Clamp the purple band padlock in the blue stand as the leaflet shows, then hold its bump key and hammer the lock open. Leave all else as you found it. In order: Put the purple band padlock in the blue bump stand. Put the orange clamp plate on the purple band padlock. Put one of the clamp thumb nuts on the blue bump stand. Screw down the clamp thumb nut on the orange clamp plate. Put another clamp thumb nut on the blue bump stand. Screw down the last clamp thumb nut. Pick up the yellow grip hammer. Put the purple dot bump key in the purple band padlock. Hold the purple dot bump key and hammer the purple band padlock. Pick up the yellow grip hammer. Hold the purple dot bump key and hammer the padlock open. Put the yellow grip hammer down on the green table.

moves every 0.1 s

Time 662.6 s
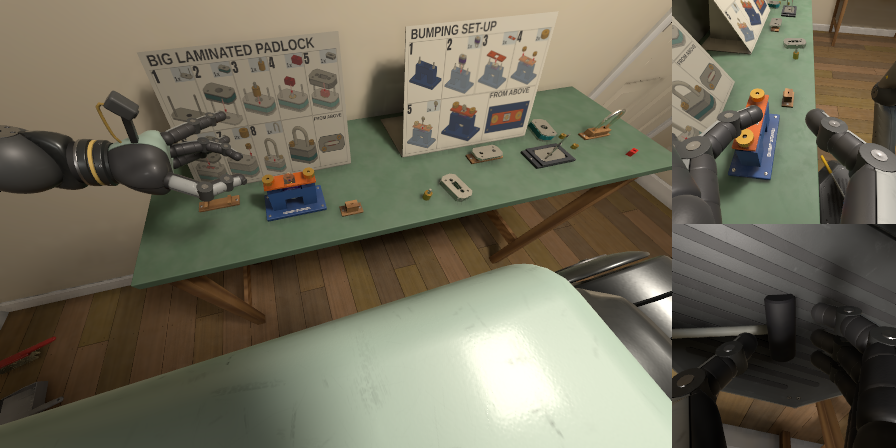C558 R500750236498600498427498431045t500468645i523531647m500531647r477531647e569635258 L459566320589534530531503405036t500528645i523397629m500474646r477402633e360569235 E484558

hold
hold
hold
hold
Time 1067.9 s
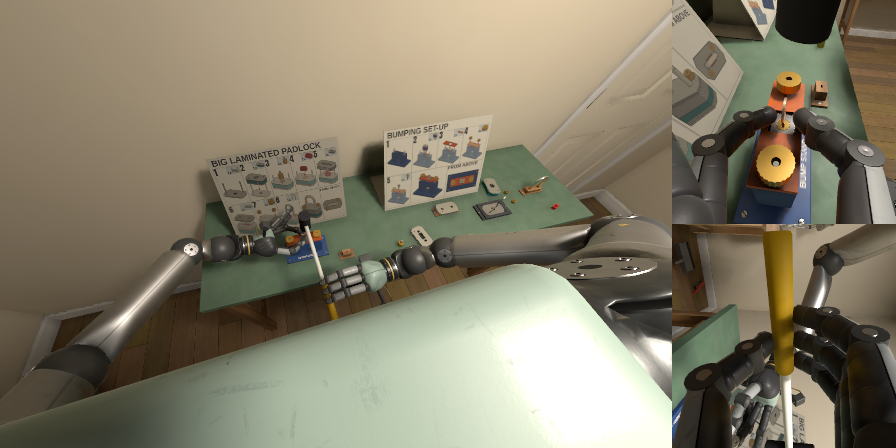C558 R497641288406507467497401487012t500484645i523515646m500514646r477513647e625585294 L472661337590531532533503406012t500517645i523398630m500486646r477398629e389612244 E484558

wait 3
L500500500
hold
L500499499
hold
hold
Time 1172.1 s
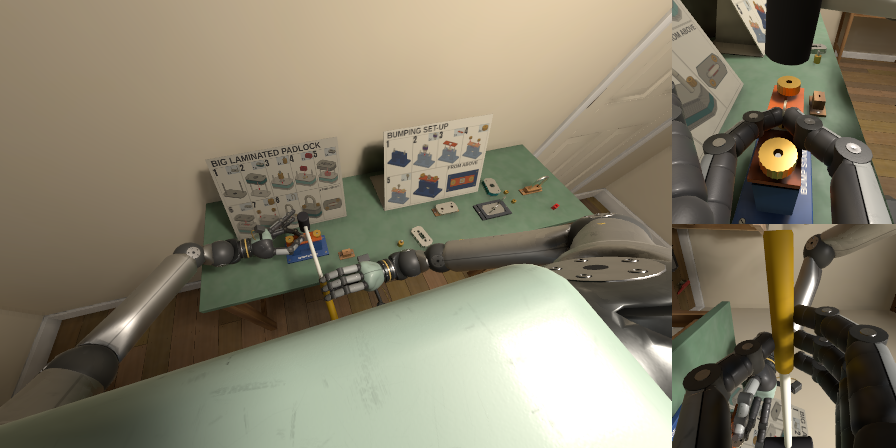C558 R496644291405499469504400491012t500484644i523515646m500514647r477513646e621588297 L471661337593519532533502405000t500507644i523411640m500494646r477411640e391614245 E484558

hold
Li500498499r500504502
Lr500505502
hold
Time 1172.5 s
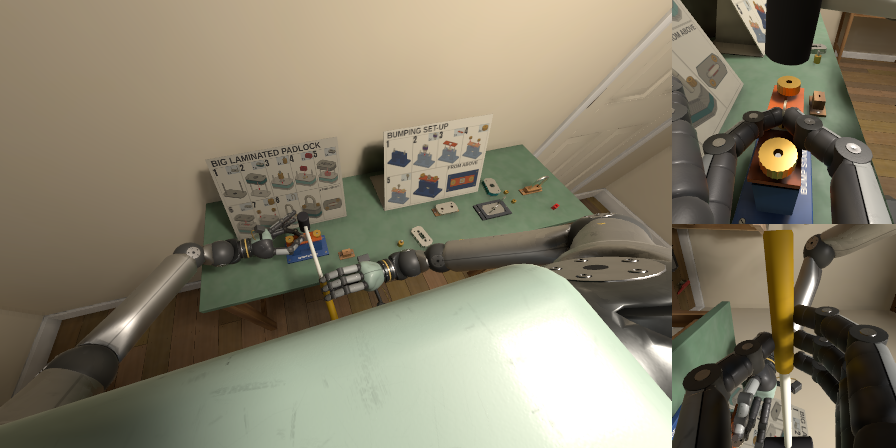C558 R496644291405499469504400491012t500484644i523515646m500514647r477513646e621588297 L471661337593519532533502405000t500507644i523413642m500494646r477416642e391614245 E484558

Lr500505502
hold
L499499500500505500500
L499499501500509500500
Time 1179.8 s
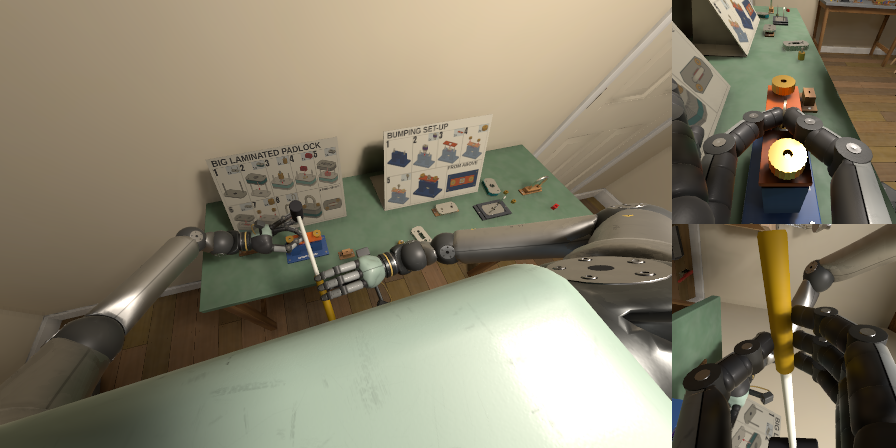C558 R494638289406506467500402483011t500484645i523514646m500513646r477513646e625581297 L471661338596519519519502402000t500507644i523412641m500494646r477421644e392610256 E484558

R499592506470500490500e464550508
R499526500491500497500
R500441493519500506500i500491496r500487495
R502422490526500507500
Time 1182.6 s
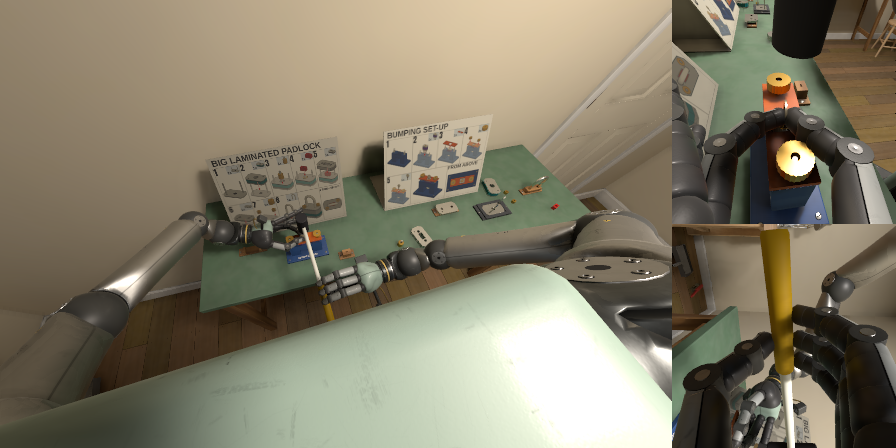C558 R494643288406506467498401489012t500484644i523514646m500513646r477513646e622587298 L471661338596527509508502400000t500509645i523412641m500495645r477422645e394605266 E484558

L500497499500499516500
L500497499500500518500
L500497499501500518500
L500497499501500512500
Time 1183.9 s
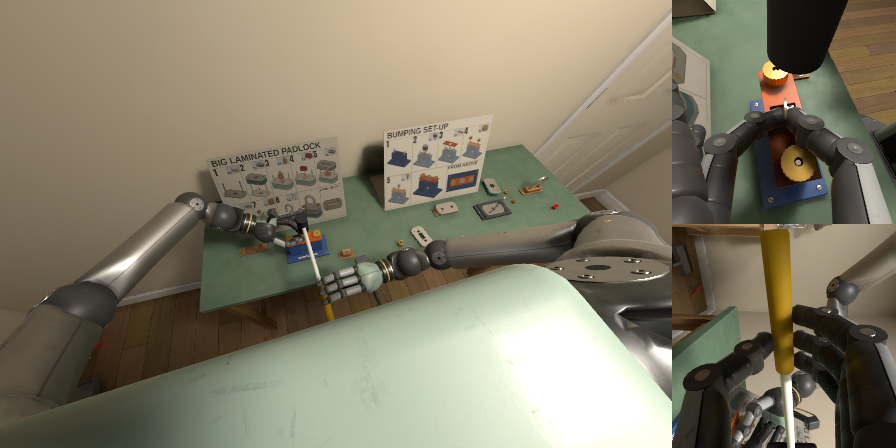C558 R494643288406506467498401489012t500484644i523514646m500513646r477513646e622587297 L471661338586551502499505400000t500509645i523412641m500495645r477422645e391600268 E484558

L500498501501505504500
L500498502501508506500
L500498501501507505500
hold
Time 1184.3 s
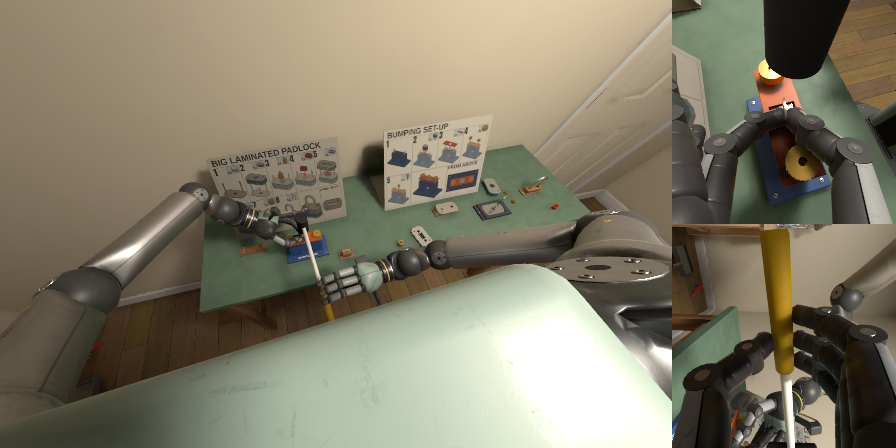C558 R494643288406506467498401489012t500484644i523514646m500513646r477513646e622587297 L471661338582557495490505401000t500509645i523412641m500496645r477422645e392596274 E484558

hold
hold
L499499499500492496500
L499500497500484492500
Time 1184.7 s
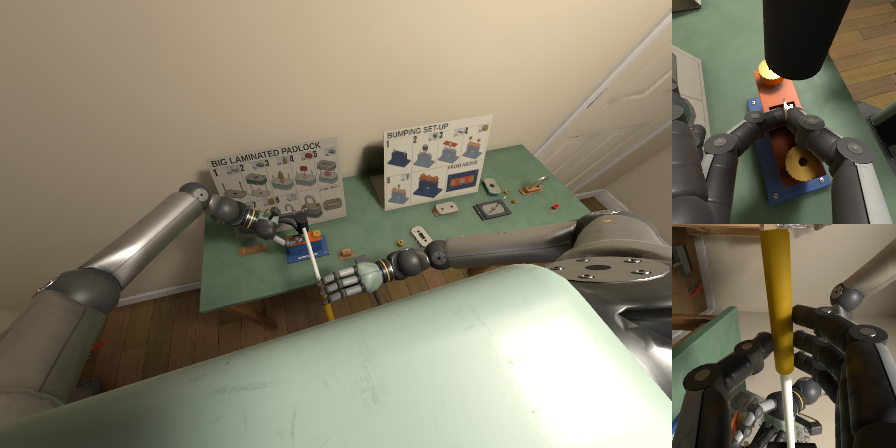C558 R494643288406506467498401489012t500484644i523514646m500513646r477513646e622587297 L471661338583555498494505400000t500509645i523412641m500496645r477422645e391598271 E484558

L498500496500481489500
L498501495500482487500
L499501495502483485500
L499501496503486485500
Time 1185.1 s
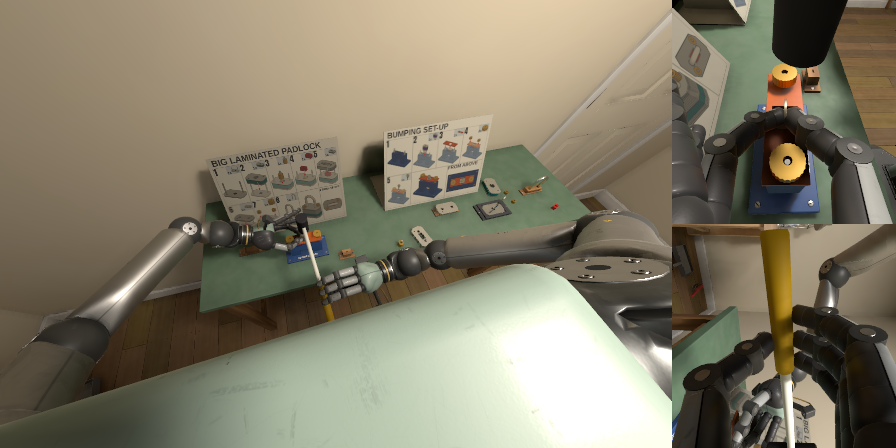C558 R495643288406506467498401489012t500484644i523514646m500513646r477513646e622587297 L471661337590539522522504402000t500508645i523412640m500495645r477422645e388608252 E484558

L500500497502492491500
L500500498
L500499499500499499500
hold
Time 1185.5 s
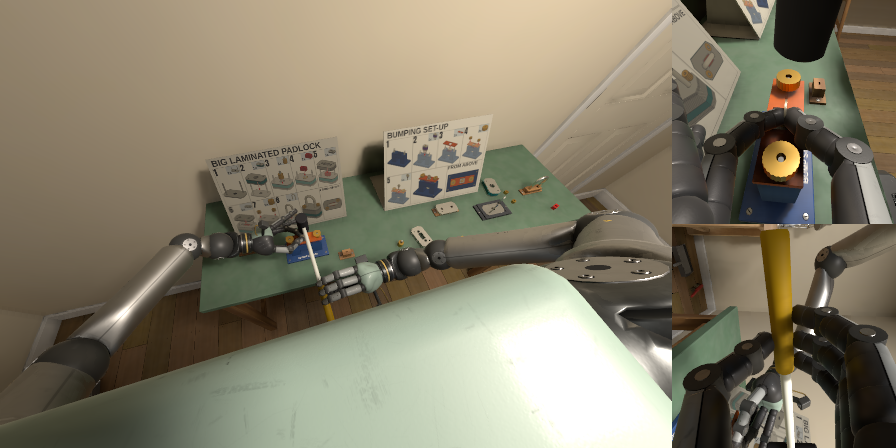C558 R494643288406506467498401489012t500484644i523514646m500513646r477513646e622587297 L471661337591531529529503404000t500508644i523412640m500495645r477422645e389611247 E484558

Lt500482491m500522488
Lt500494497m500508496
Lt500501500m500501500
Rr500490496 Lm500500499
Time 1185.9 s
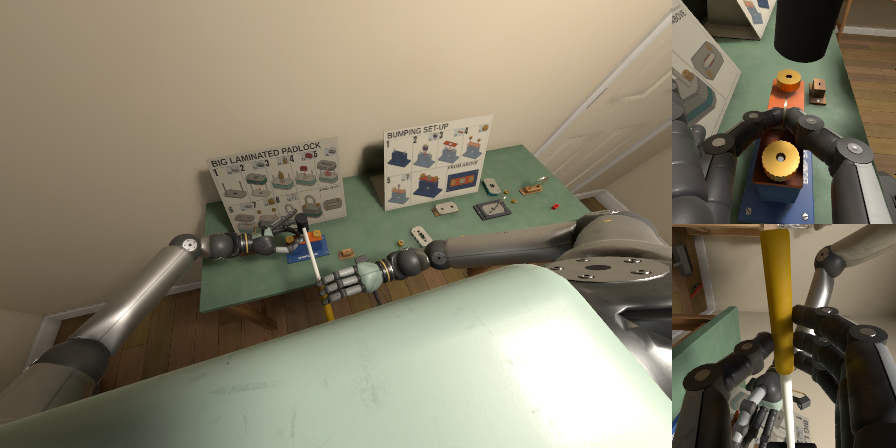C558 R494643288406506467498401489012t500484644i523514646m500513646r477513646e622587297 L471661337591531529529503405000t500509645i523412640m500493646r477422645e389612247 E484558

Lt500501500
Lm500500499
Lt500503500m500498500
Lt500506499i500495497m500494500r500492496
Lt500506500i500494496m500493501r500486492
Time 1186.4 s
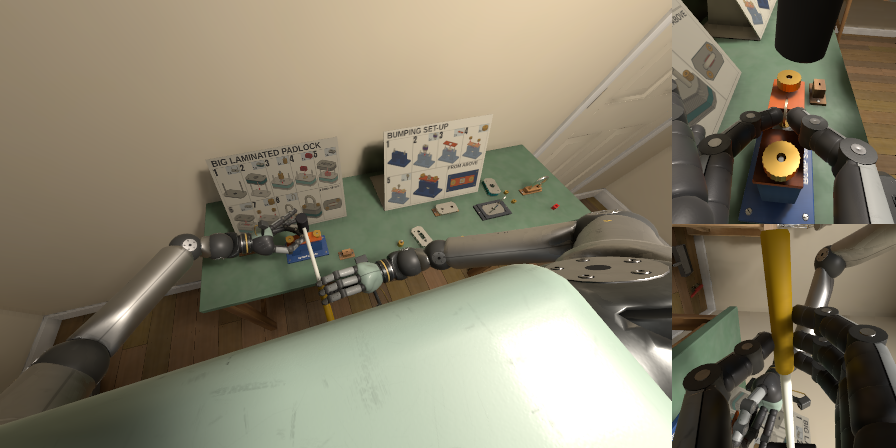C558 R494643288406506467498401489012t500484644i523514646m500513646r477513646e622587297 L471661337591531529530503405004t500512645i523411640m500491646r477420645e389612247 E484558

Lt500504500i500489491m500495501r500482488
Li500491493r500487491
L500500498500498500500i500492493r500489492
L500499498500497500500i500495496
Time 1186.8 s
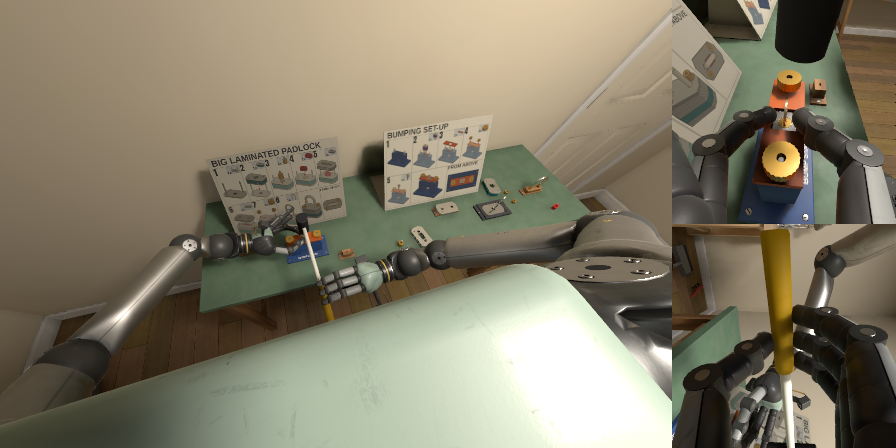C558 R494643288406506467498401489012t500484644i523514646m500513646r477513646e622587297 L471661337590531530531503405012t500516645i523400631m500486646r477402633e389612246 E484558

L499499498500498500500i500498498r500496496
Li500497497r500498498
L500499499
Li500497497
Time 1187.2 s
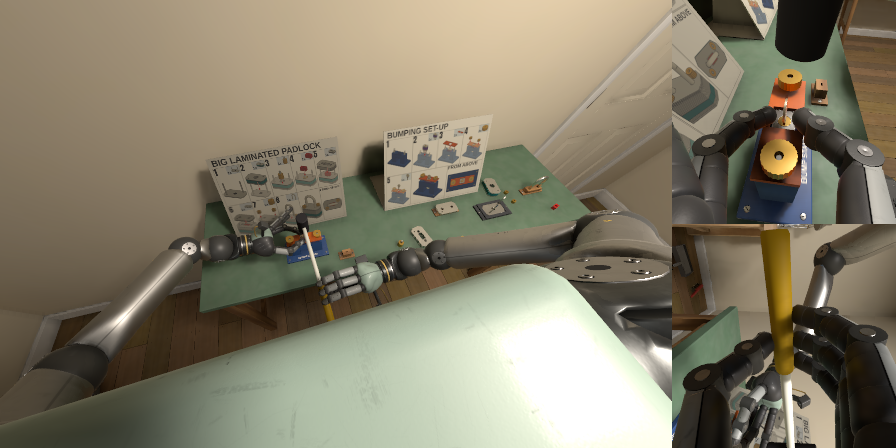C558 R494643288406506467498401489012t500484644i523514646m500513646r477513646e622587297 L471661337590531532532503405012t500516645i523400632m500486646r477397629e389612244 E484558

Li500496496
Li500497497
hold
L501500499500499500500
L502500499i500497498
hold
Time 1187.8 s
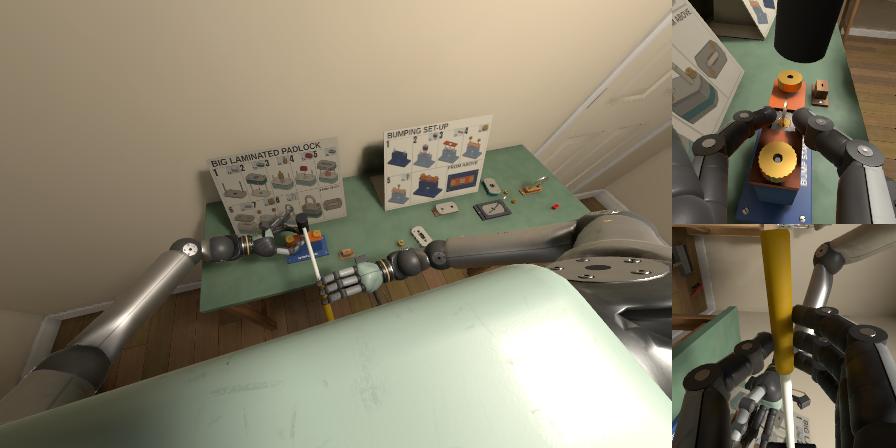C558 R494643288406506467498401489012t500484644i523514646m500513646r477513646e622587297 L472661337589531532533503406012t500516645i523400631m500486646r477397629e389613244 E484558

Li500497497
hold
hold
L499500498
L499500498501500500500
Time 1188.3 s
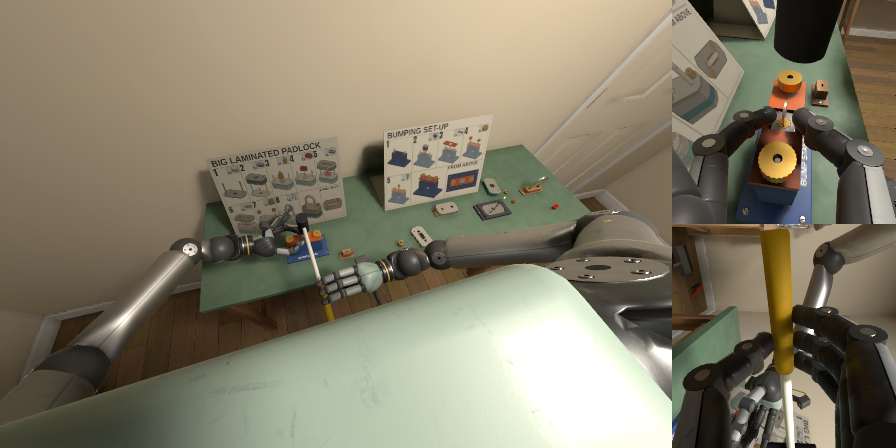C558 R494643288406506467498401489012t500484644i523514646m500513646r477513646e622587297 L472661337589531532533503406012t500516645i523397629m500486646r477397629e389613244 E484558

hold
hold
Lt500497500m500503500
Lt500495500m500505500
hold
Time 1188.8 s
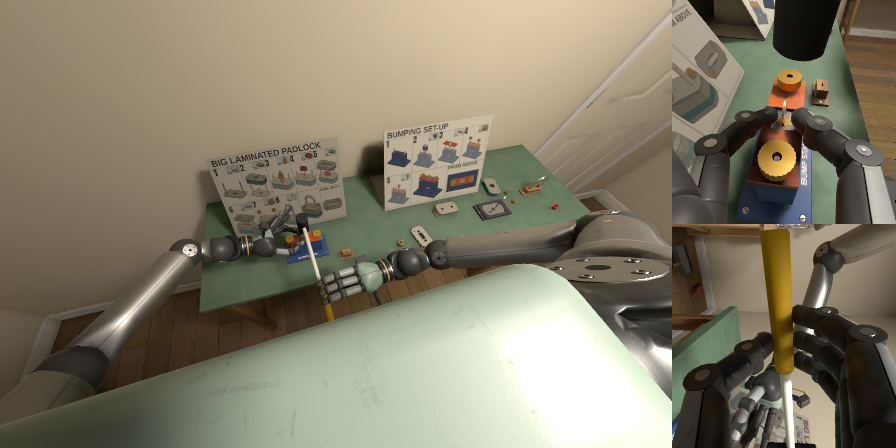C558 R494643288406506467498401489012t500484644i523514646m500513646r477513646e622587297 L472661337589531533533504406008t500515645i523397629m500488647r477397629e389613244 E484558

Lt500495500m500505500
Lt500495500m500505500
Lt500495500m500505500
Lt500497500m500501500
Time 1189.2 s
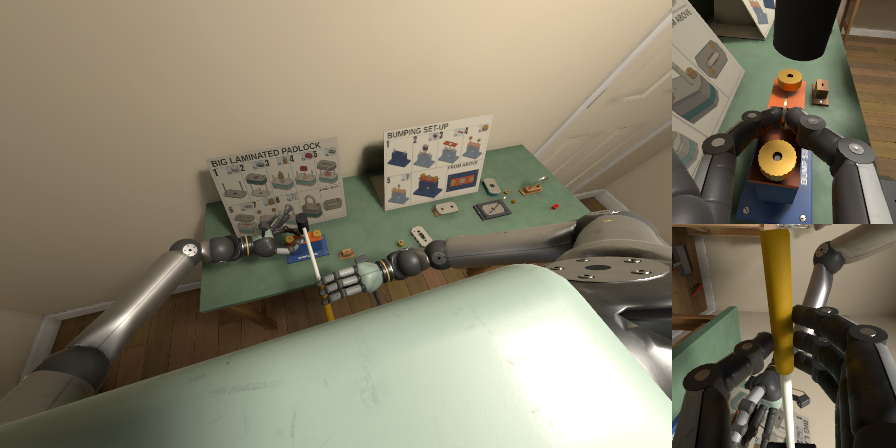C558 R494643288406506467498401489012t500484644i523514646m500513646r477513646e622587297 L472661337589531533533504406000t500510645i523397629m500492647r477397629e389613244 E484558

L500499499t500494497i500502502m500511494r500502502
Lt500487493i500506505m500522487r500506505
Lt500485492m500524486r500506505
Lt500492496i500506505m500515493r500506505
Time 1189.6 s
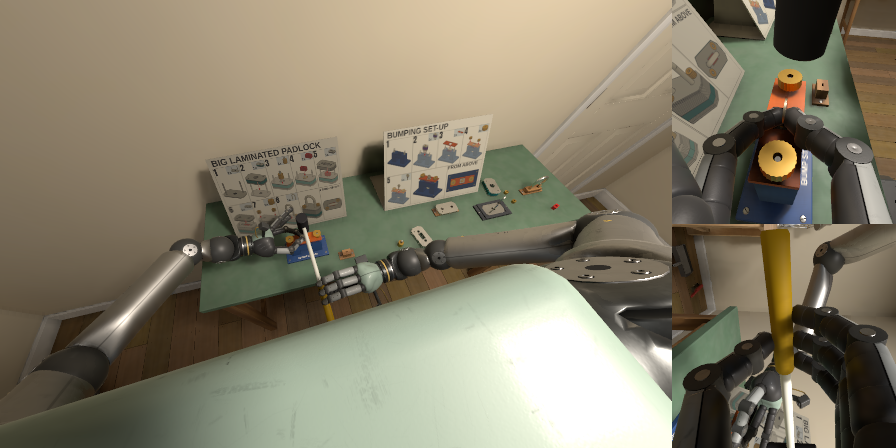C558 R494643288406506467498401489012t500484644i523514646m500513646r477513646e622587297 L472661337589531533533504406000t500508644i523402633m500494646r477402633e389613244 E484558

Li500506505r500506505
Li500507505r500507505
L500499499500502500500i500507505r500507505
L500499500500505500500i500507504r500507504
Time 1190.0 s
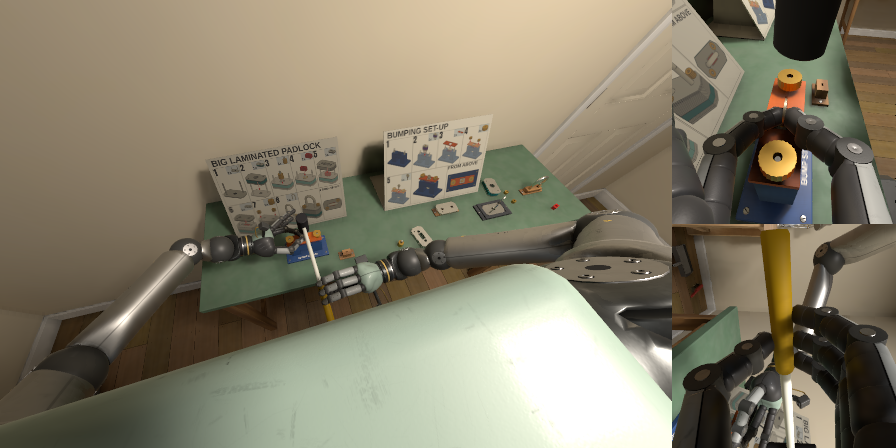C558 R494643288406506467498401489012t500484644i523514646m500513646r477513646e622587297 L472661337590531532532504405000t500508644i523409638m500494646r477409638e389612245 E484558

L499499500500505500500i500507504r500507504
Li500506503r500506503
Li500506503r500506503
Li500506503r500506503
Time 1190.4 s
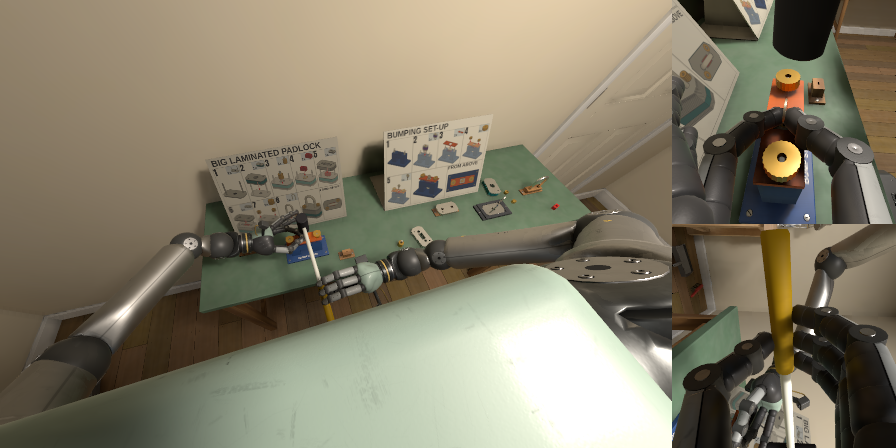C558 R494643288406506467498401489012t500484644i523514646m500513646r477513646e622587297 L472661337591531528528504404000t500508644i523417643m500494646r477417643e389611248 E484558

hold
L500499499500501500500
L499499500500503500500
L499499500500503500500
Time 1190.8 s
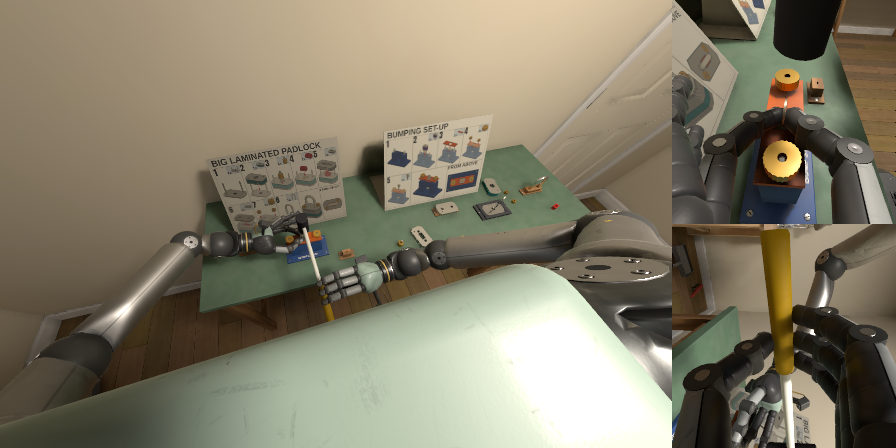C558 R494643288406506467498401489012t500484644i523514646m500513646r477513646e622587297 L471661337592531526526503403000t500508644i523421645m500494646r477421645e389611249 E484558

hold
hold
L500499499
hold
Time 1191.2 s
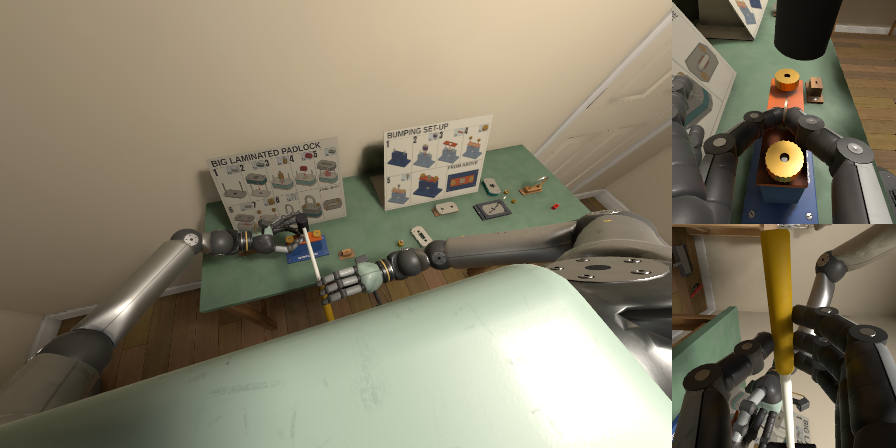C558 R494643288406506467498401489012t500484644i523514646m500513646r477513646e622587297 L471661337592531525525503403000t500509644i523421645m500494646r477421645e389610250 E484558

L499499500500501500500
L499499500500502500500
hold
L499499500i500502500m500514493r500502500
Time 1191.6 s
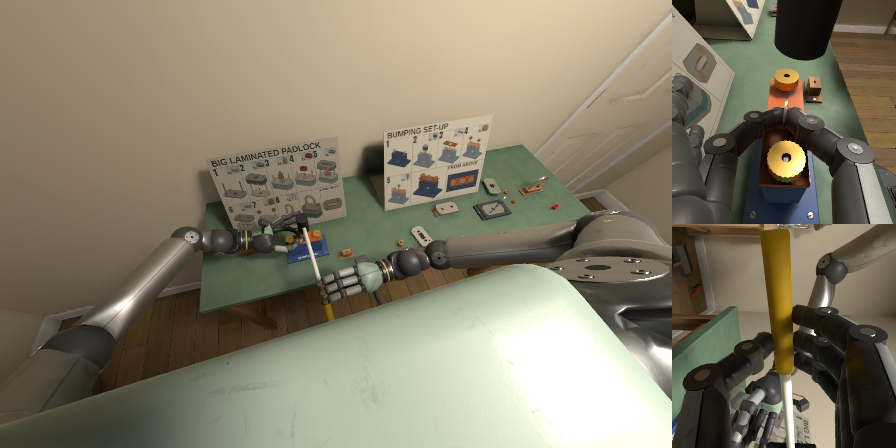C558 R494643288406506467498401489012t500484644i523514646m500513646r477513646e622587297 L471661338592531523523503403000t500509645i523422645m500494646r477422645e389610252 E484558

hold
Lt500490495m500515492
Lt500487493m500518490r500499500
L499499500500501500500t500484492i500499500m500523487
Lt500482490m500526484
L499499500500501500500t500480489m500528482
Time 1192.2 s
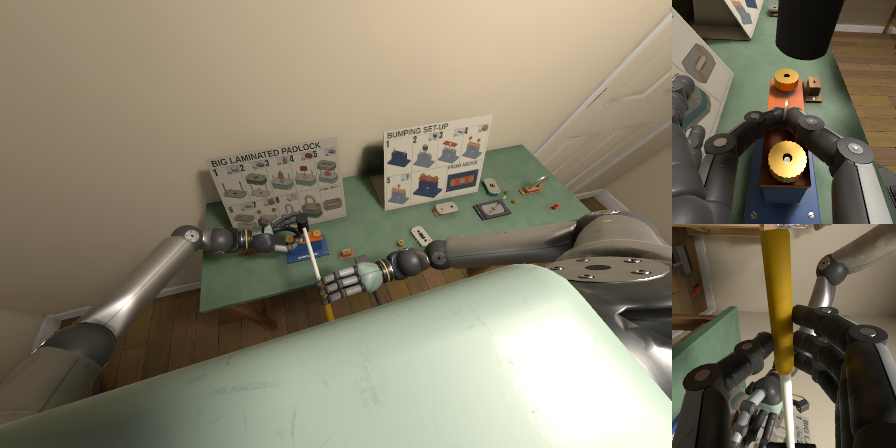C558 R494643288406506467498401489012t500484644i523514646m500513646r477513646e622587297 L471661338593531522522503403000t500508644i523422645m500495646r477422645e390610253 E484558

Lt500479488m500529481
hold
hold
R500482499505498504500
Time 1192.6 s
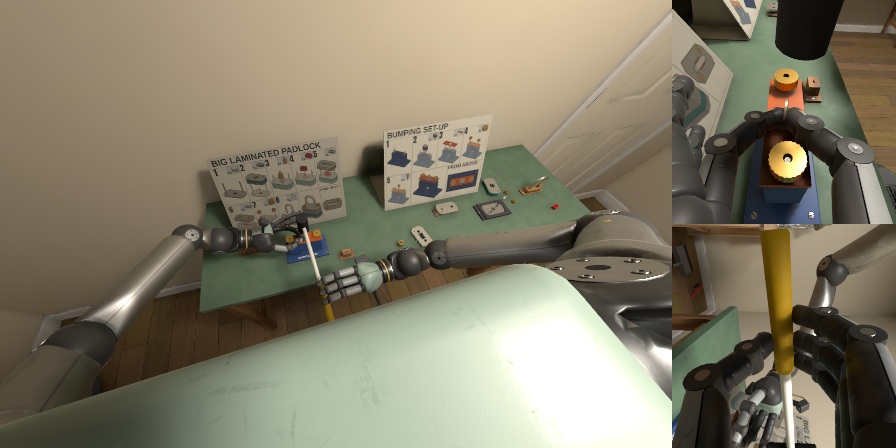C558 R494643288406506467498401489012t500484644i523514646m500513646r477513646e622587297 L471661338593531521521503402000t500508644i523422645m500495646r477422645e390609253 E484558

R500465499510496507500
R500459499513497507500
R499462499513499505500
R499475499509500503500
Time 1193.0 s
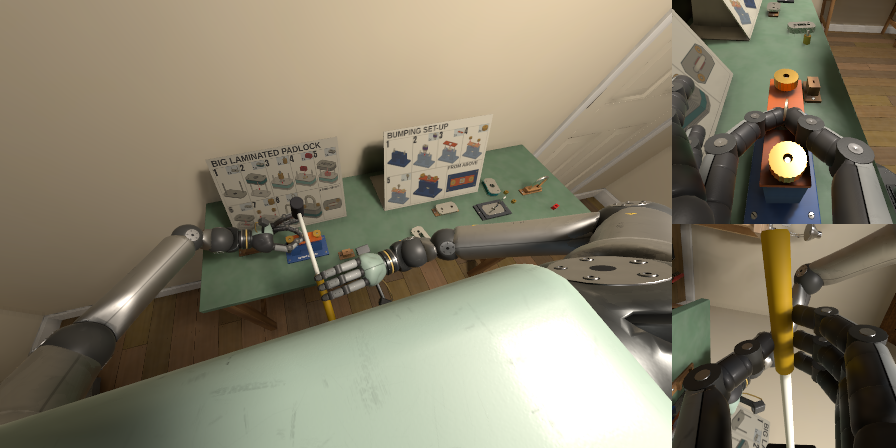C558 R494627288407503464507404473012t500484644i523514646m500513646r477513646e626579297 L471661338593531521521503402000t500508644i523422645m500495646r477422645e390609253 E484558

R500498500501500501500e498498504
R500542504486500496500
R499583507473500491500
R500591506470500490500i500489496r500489495
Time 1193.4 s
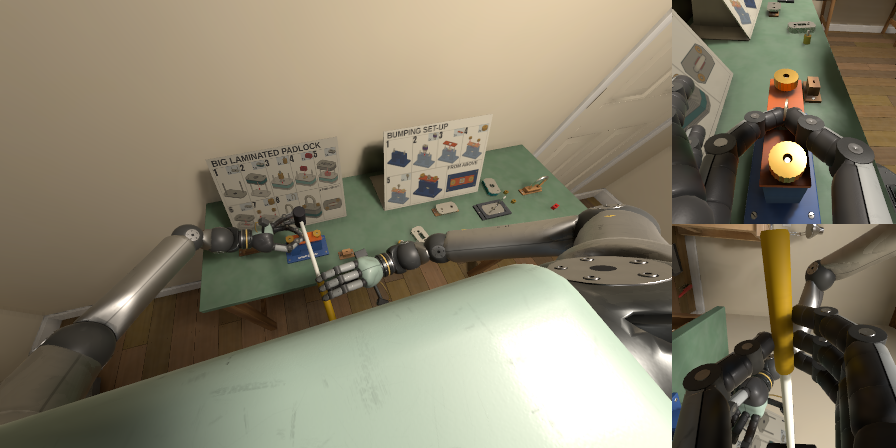C558 R494644290407502463501400492012t500484644i523514646m500513646r477513646e620588299 L471661338593531521521503402000t500508644i523422645m500495646r477422645e390609254 E484558

R509522502493500498500
R520444498519501506500t500521490i500491496r500486494
R518423495525501507500 L499499499501500500500
R496480492507500502500i500487495r500491497e504490502
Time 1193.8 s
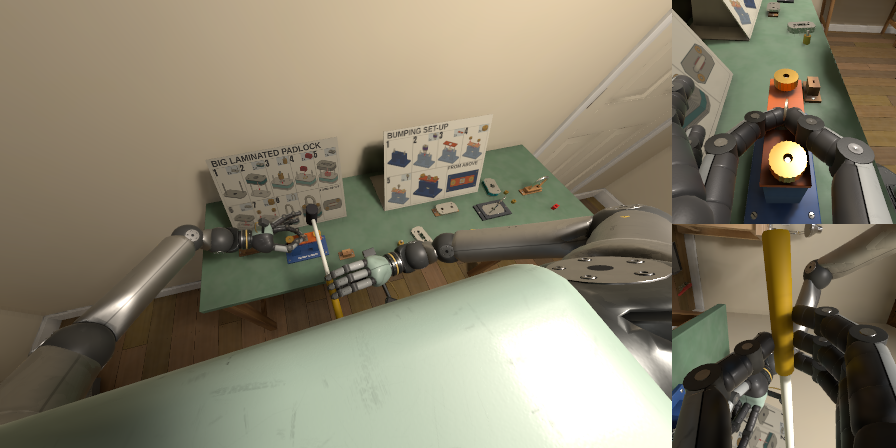C558 R500635290407502464505402482011t500484644i523514646m500513646r477513645e626580296 L471661338593531521521503402000t500508644i523422645m500495646r477422645e390609253 E484558

R479529494491499497500 L499499500t500480488m500528482r500501500
R482529497490499497500 Lt500486493i500502501m500520489r500502501
R494509498 Lt500491496m500513494
Lt500488494i500501501m500515492
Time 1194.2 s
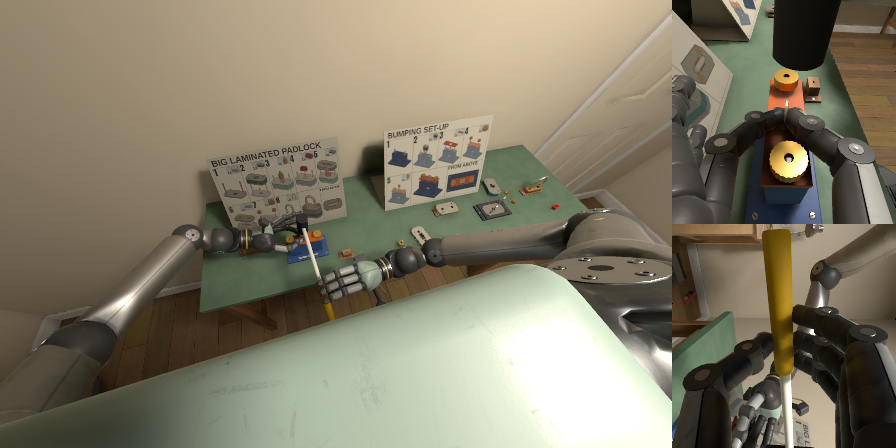C558 R495643288407501463502400492011t500484644i523514646m500513646r477513646e621588299 L472661338593530521521503402000t500509644i523423645m500495646r477423645e390609253 E484558

Lt500485492m500519489r500499500
Lt500483491i500499500m500522487
R499499500 Lt500484492m500521488
R499486499506500500500 Lt500482490m500524486
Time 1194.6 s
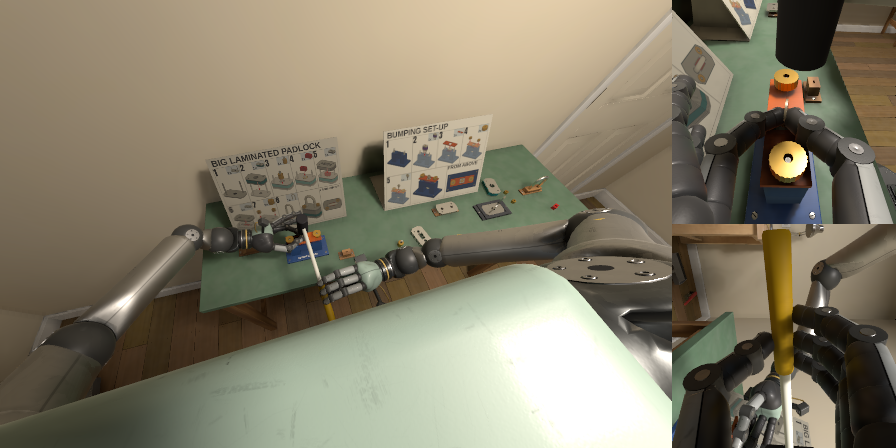C558 R495643289407502463502400492011t500484644i523514646m500513646r477513646e620588299 L471661338593531521521504402000t500509644i523422646m500495646r477422645e390609253 E484558

R499469497513499500500 Lt500480489m500527483
R500461497515499502500 Lt500479488m500528482
R500462498514500503500
R499474499509500503500
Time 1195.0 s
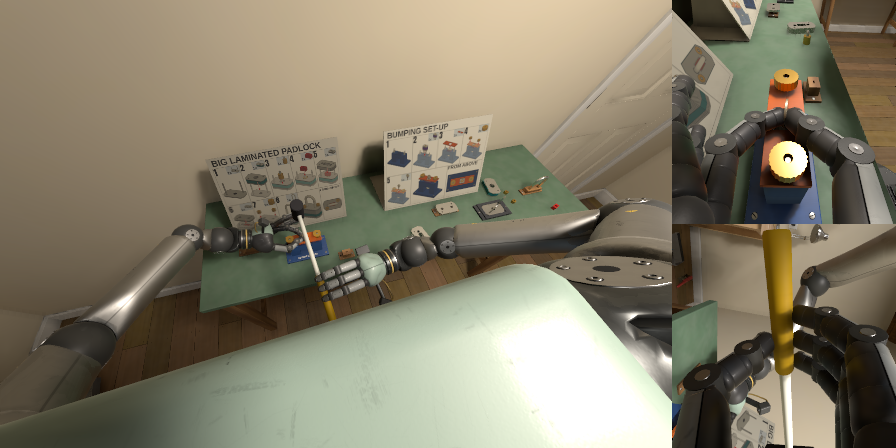C558 R495629288407507463504404473012t500484644i523514646m500513646r477513646e626579298 L471661338593531521521504402000t500508644i523422646m500495646r477422645e390609253 E484558

hold
R499527503491500498500
R499571506477500492500
R499596508469500490500e462553510
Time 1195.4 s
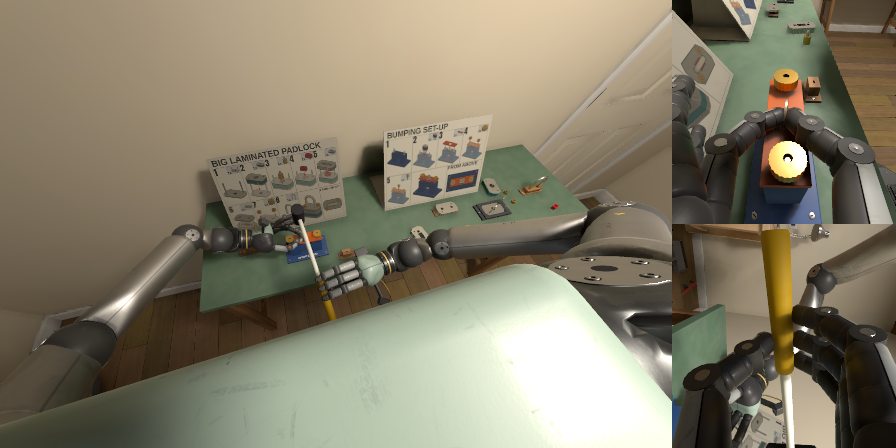C558 R494641290408506462499401487011t500484644i523514646m500513646r477513646e621586300 L471661338593531521521504402000t500508644i523422646m500495646r477422645e390609254 E484558

R505553505483500494500e480526505
R517472500510500502500i500490496r500488495e520473496
R527417496527500508500i500494497r500484493
R510445493518500506500i500488496r500489495
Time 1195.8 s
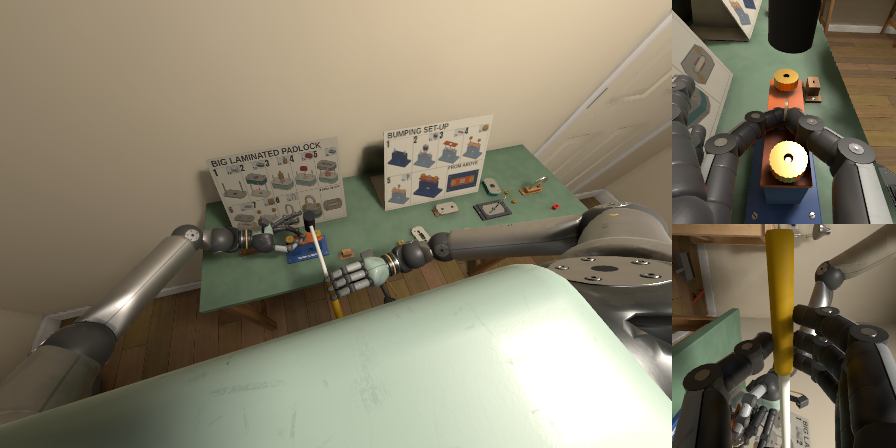C558 R501638291408506462501401483012t500484644i523515646m500513647r477512646e626579297 L472661338593531521521503402000t500508644i523422646m500495646r477422645e390609253 E484558

R482511491497500499500i500487495r500491496
R474534495489500497500 Lt500482491m500524486r500501500
R486517498494500498500 Lt500488494i500501500m500515492
Lt500489495m500513493r500501500
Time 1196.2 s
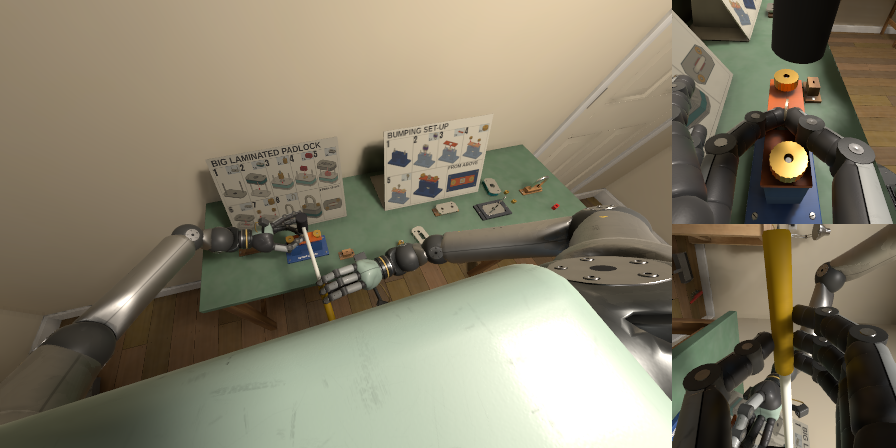C558 R495643289408505462499401489011t500484644i523514646m500513646r477513646e621586299 L472661338593530521521503402000t500509644i523423646m500495646r477423646e390609253 E484558

Lt500486493m500517491
Lt500484492m500520489r500499500
Lt500483491m500522487
R499494499502500501500 Lt500489495i500501500m500513494r500501500
